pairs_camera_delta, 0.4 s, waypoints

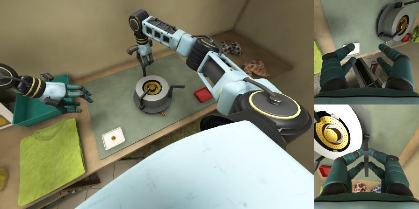R -67 -240 670, 3 49 87, -61 -68 40, 3, tips 19 -10 130, 19 9 131, -19 9 130, -19 -10 130. L -305 -10 469, 41 27 87, 79 -58 -20, 52, tips 19 34 131, 19 -34 131, -19 -34 131, -19 34 131. Base. Head -34 59. Camera 665, 0 -51 -86

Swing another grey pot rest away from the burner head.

R: position x=-11 y=-4 z=+10 rotation rx=+1.2 ry=-32.0 rz=-46.7 grip=-3 thumb thumb_x=+0 thumb_y=+28 thumb_z=-17 index index_x=+0 index_y=-41 index_z=-33 middle middle_x=+0 middle_y=-39 middle_z=-31 ring ring_x=+0 ring_y=+39 ring_z=-30 | L: position x=+0 y=+0 z=+0 grip=+1 thumb thumb_x=+0 thumb_y=+0 thumb_z=+0 index index_x=+0 index_y=+0 index_z=+0 middle middle_x=+0 middle_y=+0 middle_z=+0 ring ring_x=+0 ring_y=+0 ring_z=+0 | base forward=+0 left=+0 turn_left=+0.0
